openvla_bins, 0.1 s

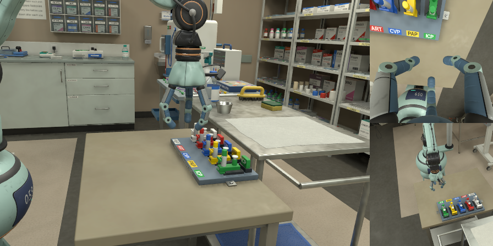R 3 -3 753, -3 96 27, -12 27 -96, 55, tips 0 -36 146, 31 18 147, -31 18 147. Base. Camera 374, 4 -96 -28

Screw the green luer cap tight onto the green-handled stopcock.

127 128 128 128 128 128 99 128 128 128 128 128 128 128 128 128 128 128 128
